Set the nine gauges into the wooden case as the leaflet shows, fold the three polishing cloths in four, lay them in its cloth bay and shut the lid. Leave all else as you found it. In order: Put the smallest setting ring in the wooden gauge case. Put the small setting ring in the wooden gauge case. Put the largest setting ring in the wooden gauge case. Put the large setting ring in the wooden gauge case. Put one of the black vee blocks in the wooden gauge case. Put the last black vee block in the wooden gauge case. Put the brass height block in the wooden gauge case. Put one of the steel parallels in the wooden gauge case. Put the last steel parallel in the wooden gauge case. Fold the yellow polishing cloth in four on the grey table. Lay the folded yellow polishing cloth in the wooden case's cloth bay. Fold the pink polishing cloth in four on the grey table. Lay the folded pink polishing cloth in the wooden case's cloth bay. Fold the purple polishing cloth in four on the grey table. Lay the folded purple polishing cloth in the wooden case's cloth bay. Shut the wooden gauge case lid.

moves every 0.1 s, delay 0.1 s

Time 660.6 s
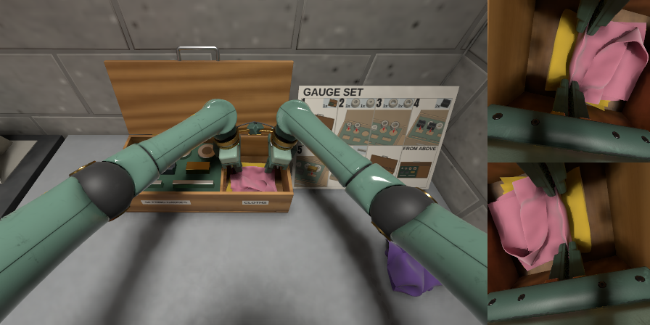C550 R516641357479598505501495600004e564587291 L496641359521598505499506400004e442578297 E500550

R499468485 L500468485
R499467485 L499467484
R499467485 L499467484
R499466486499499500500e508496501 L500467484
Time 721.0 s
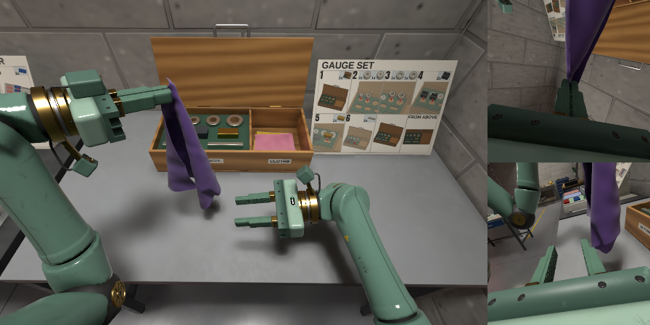C550 R494611306401515500500500600040e569617238 L470555329582517555444500583002e438609266 E500550

hold
hold
hold
hold
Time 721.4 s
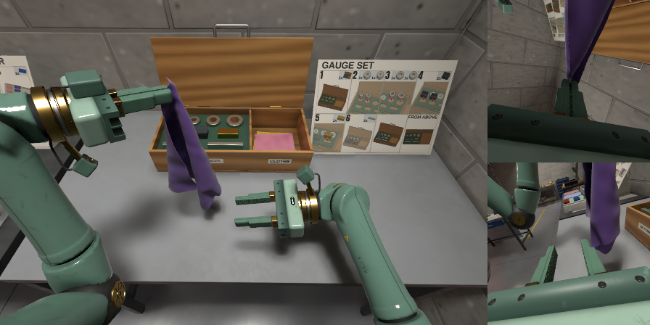C550 R494611306401515500500500600040e569617238 L470555329582517555444500583002e438609266 E500550

hold
hold
hold
hold
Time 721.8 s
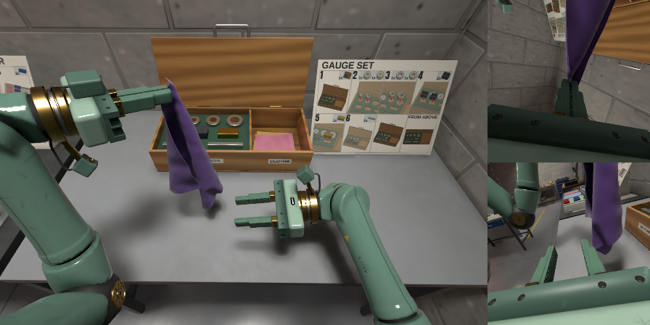C550 R494611306401515500500500600040e569617238 L470555329582517555444499583002e438609266 E500550

hold
hold
hold
hold
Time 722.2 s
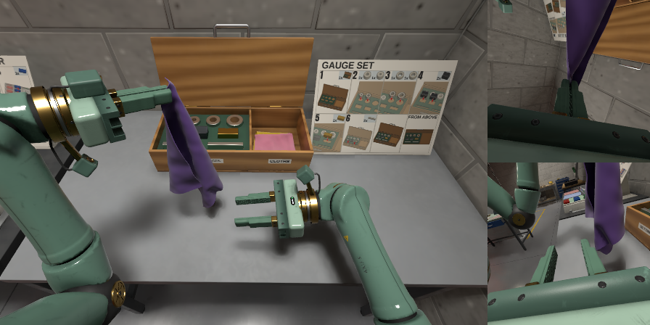C550 R494611306401515500500500600040e569617238 L470555329582517555444500583002e438609266 E500550

R494486502500504499494
R488473505499509498500
R485466505500511498500e486502499
R486466505500511499500e483502500
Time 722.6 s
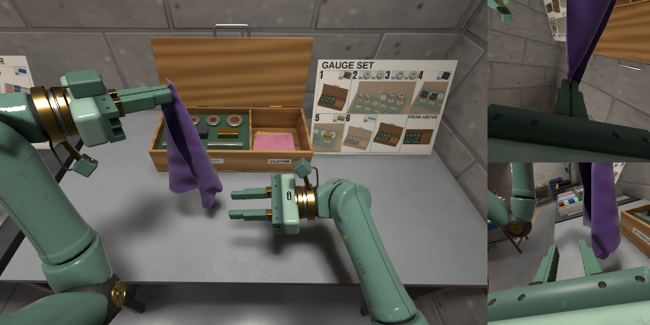C550 R489600308402517512512500599034e566617238 L470555329582517555444500583002e438609266 E500550

R486465506500510499500e482501503
R486466506500510498500e481499506
R486466505500511498500e480499508
R486467505500511499500e478498509
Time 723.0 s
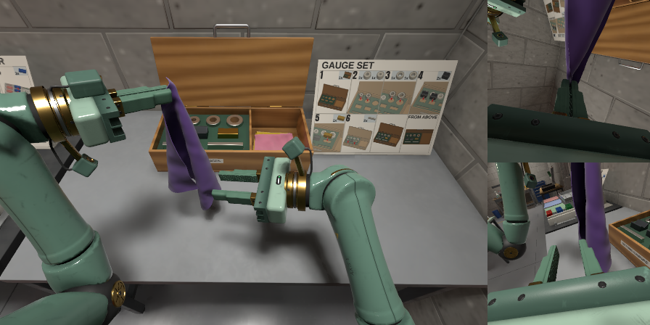C550 R485588310405520525525500597034e558617240 L470555329582517555444499583002e438609266 E500550

R486466505500511499500e475497512
R486468505500509498500e475495514
R483481506500506499500e485495514
R480496508e495496512
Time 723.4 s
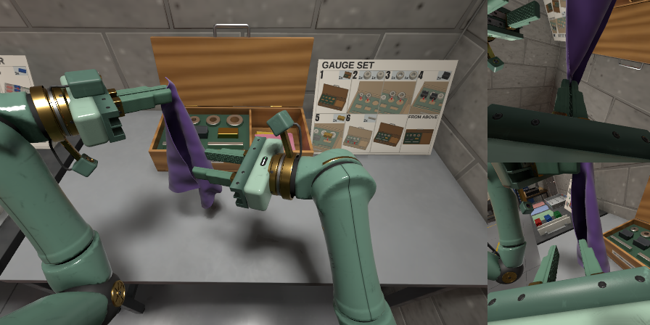C550 R478576312409521537537500593034e549616246 L470555329582517555444499583002e438609266 E500550

R479505508e496498509
R480506508e496497509
R483504506e499497509
R487503505e501497508
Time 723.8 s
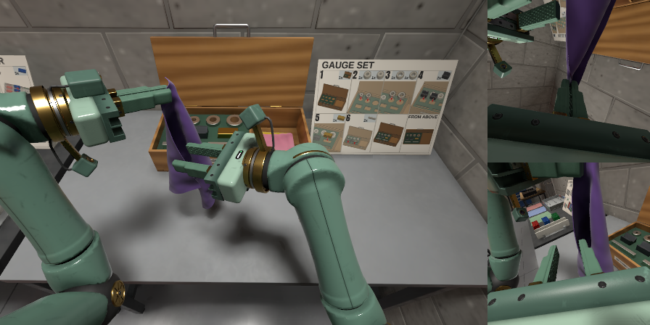C550 R469578316409521537538500593034e548614250 L470555329582517555444499583002e438609266 E500550

R490503504e499498505
R490503504
R490503504
R490502504e499498506
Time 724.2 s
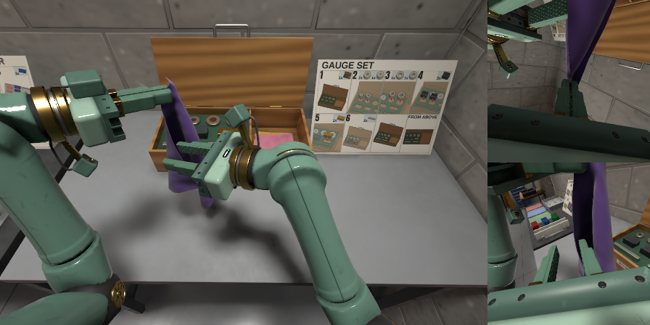C550 R465579318409521537538500593034e547614251 L470555329582517555444500583002e438609266 E500550

R494501502e502499506
Re502500503
hold
hold
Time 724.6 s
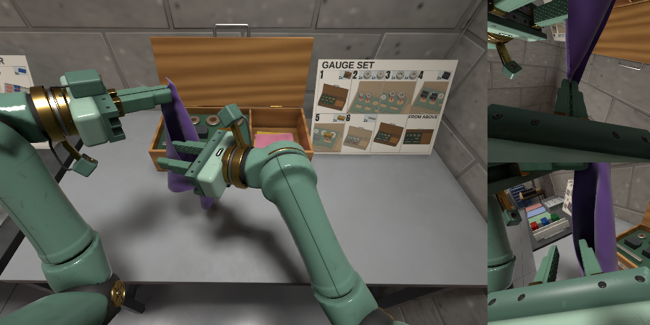C550 R464579318409521537538500593034e547613253 L470555329582517555444500583002e437609266 E500550

hold
hold
hold
hold
R500507499500498499500
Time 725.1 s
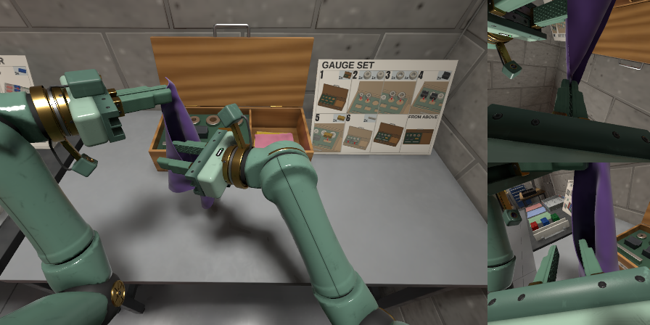C550 R464579318409521536537500593034e547613253 L470555329582517555444499583002e437609266 E500550

R500513499500496499500
R500516499500495499500
R500516498499494500500
R500516498499494500500
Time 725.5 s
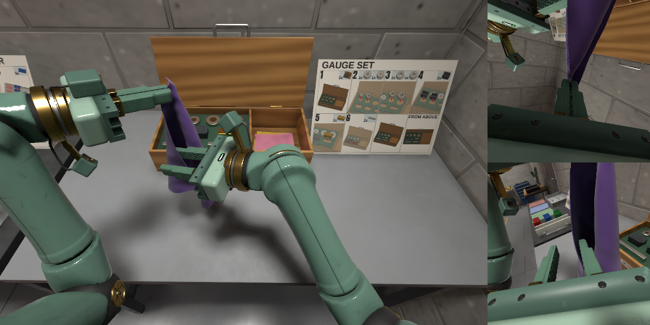C550 R464586318407522529530501595034e551614253 L470555329582517555444500583002e437609266 E500550

R500516498500495499500
R501516498500495499500
R503514497500494499500
R504513497500494499500
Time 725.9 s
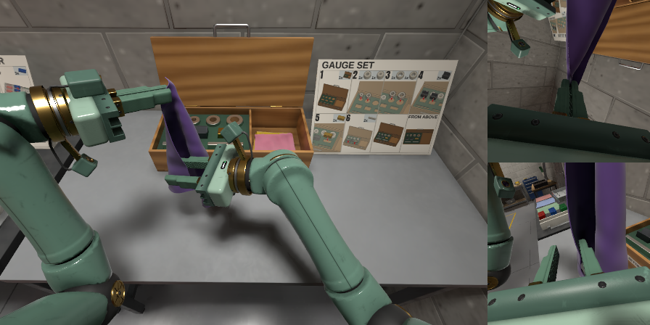C550 R464592317405523523523500597034e556614254 L470555329582517555444500583002e438609266 E500550

R503513498500494499500
R503514498500494499500e505499501
R504513497500495500500
R504513497499495500500
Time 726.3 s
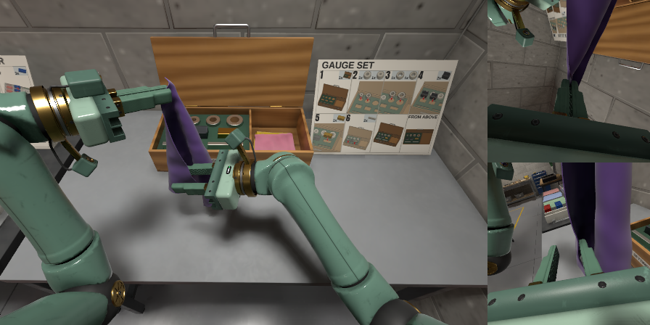C550 R465598316404524515515500599034e558614255 L470555329582517555444499583002e438609266 E500550

R504513498499495499500
R504512499500495499500
R504512498500495499500
R504512498500495499500
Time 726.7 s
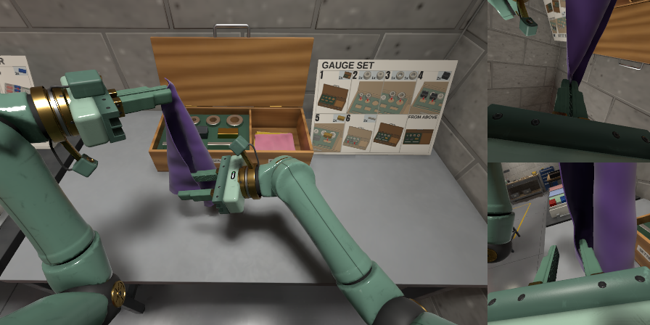C550 R467603315404525508508500600034e561613256 L470555329582517555444500583002e438609266 E500550

R504511498500496499500
R503506499
R501502499500499500500
R500500499
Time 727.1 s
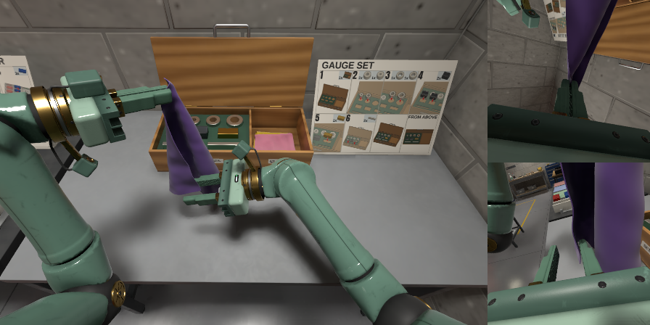C550 R468606315404526504504500600034e562613257 L470555329582517555444499583002e438609266 E500550

hold
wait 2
R502501500500500500490
R505503501
R507503501
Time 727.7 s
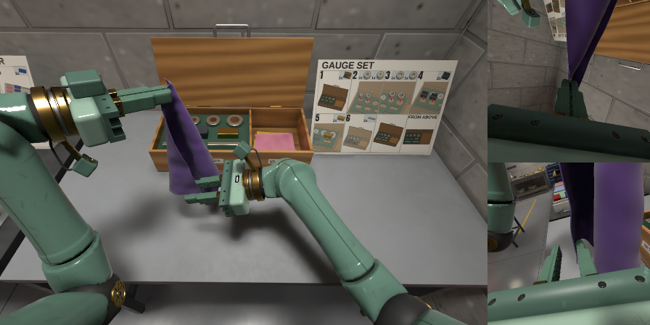C550 R469607315404526504504500600024e563613257 L470555329582517555444500583002e438609266 E500550

R507503501
hold
hold
R500500500
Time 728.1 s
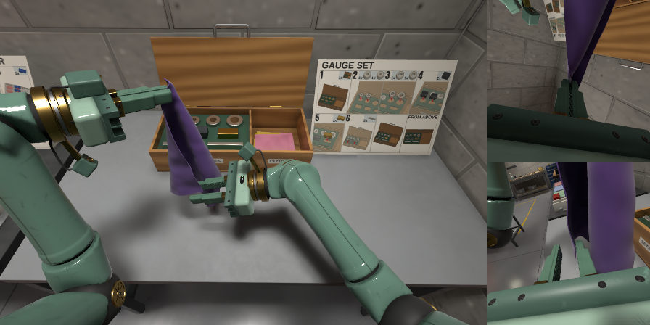C550 R470608315404526504504500600024e564613256 L470555329582517555444499583002e438609266 E500550

R500500500500500500476
hold
hold
hold
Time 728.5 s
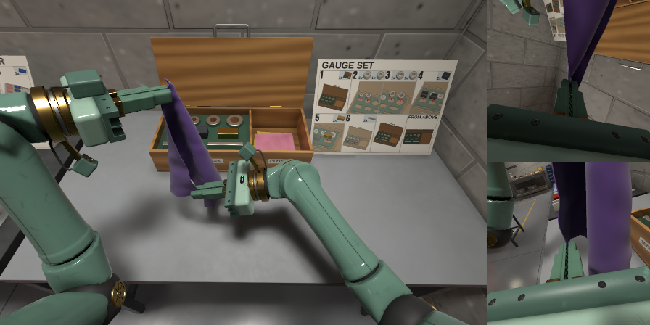C550 R470608316404526504504500600002e564613256 L470555329582517555444500583002e438609266 E500550

hold
hold
hold
hold
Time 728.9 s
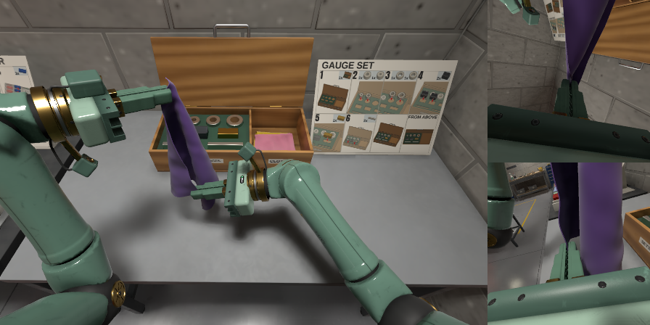C550 R470608316404526504504500600002e564613256 L470555329582517555444499583002e438609266 E500550

hold
hold
hold
hold
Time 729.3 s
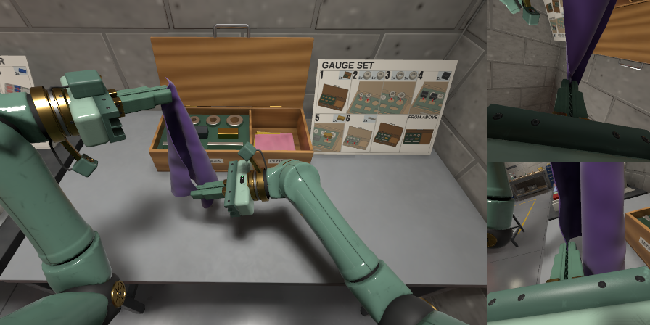C550 R470608316404526504504500600002e564613256 L470555329582517555444500583002e438609266 E500550

hold
hold
hold
hold
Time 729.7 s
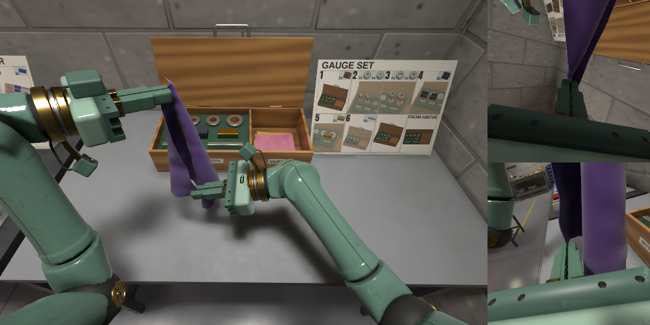C550 R470608316404526504504500600002e564613256 L470555329582517555444500583002e438609266 E500550

hold
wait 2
R507498503500500497500 L501500502497496505500
R514497506500500494500 L501500505493493510500e485490516
R518496508500500492500 L501499507491490512500
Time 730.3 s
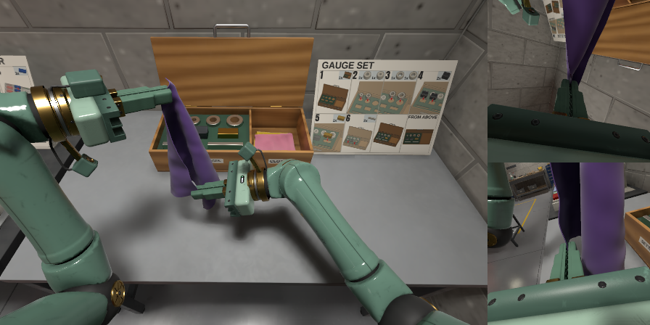C550 R473608317405530504504500600002e567612259 L470555330577525558440499580002e435607269 E500550

R517496508500500492500 L500500508490489511500
R516496507500499493500 L500500507491489510500
R516495508500499493500 L500500507491488510500
R516495508500500493500 L500500507490488509500
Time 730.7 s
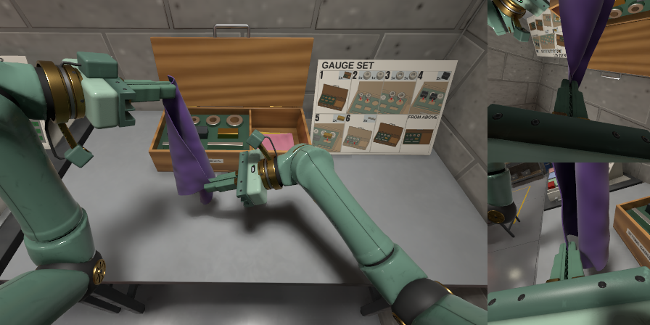C550 R479607320408539503504500600002e573608264 L470555333564542564430499571002e425600278 E500550

R516494508500500492500 L500500507489488508500
R516494507499500492500e510490514 L499500506489487508500e478468524
R516493507499499492500 L500500505490487507500e479465523
R515493505500499493500 L501500503490487506500e473459521
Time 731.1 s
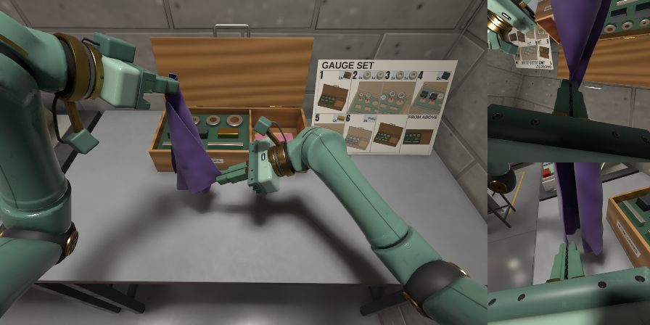C550 R486604323413549503504500600002e577604270 L470555336546559567418500557002e416587287 E500550

R515493502500500493500 L500500501489487506500
R514493501500500493500 L499500499489487505500e475450517
R515493501500500492500 L500500498489486504500
R515493501500499492500 L499501499489486503500e483448511
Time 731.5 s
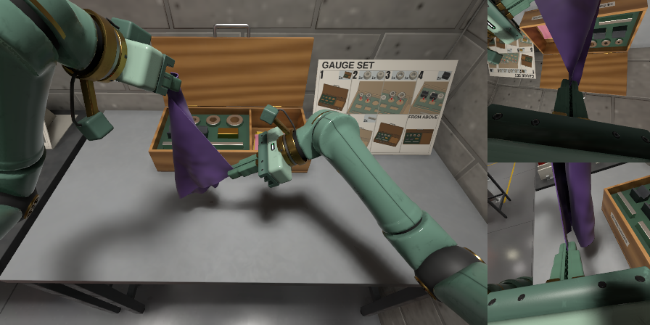C550 R492602324419558503503500600002e583599275 L470556337527572564408499540002e406567295 E500550

R514493501500499493500 L499501499489486503500
R513492501500500493500 L499501499490486502500
R514492502500500492500 L500501499490486502500
R514492502499500492500 L500501500490486501500
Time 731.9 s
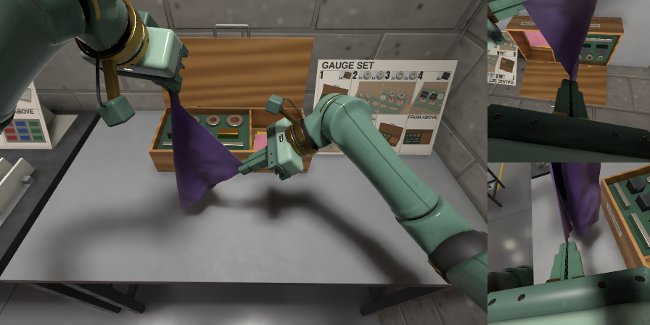C550 R498599325425567503503499600002e587593279 L470557337512581557402500521002e403549298 E500550

R514491502499500492500 L500501500490485501500
R512492501500499493500 L500501499490485500500
R512492501500499493500 L500501499491485500500
R512491502500500492500 L500502499491485499500
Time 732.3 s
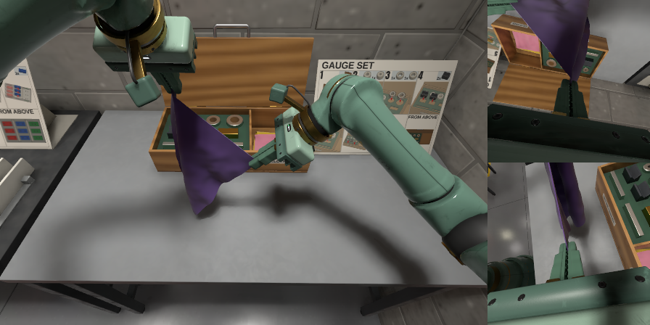C550 R504596326433574502502499600002e591586283 L470557337500589546400500499002e405537300 E500550

R512491502500500492500 L500502499492485499500
R511491502500500493500 L500503499492485499500
R511492502499499493500 L501503499492486498500
R511492502499499493500 L501503499493485498500
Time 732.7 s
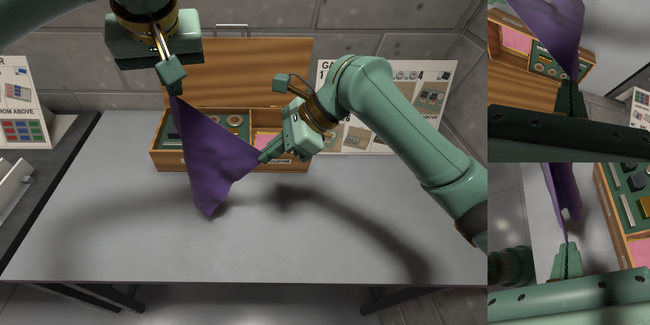C550 R509593327442581502502499600002e593579287 L470559337492594534403500478002e408530301 E500550

R510492502500500492500 L500504500493485498500e507493502
R510491502500500492500 L500504499493485497500
R510491502500500492500 L500504499494484497500
R509491503500500493500 L500505499495484497500
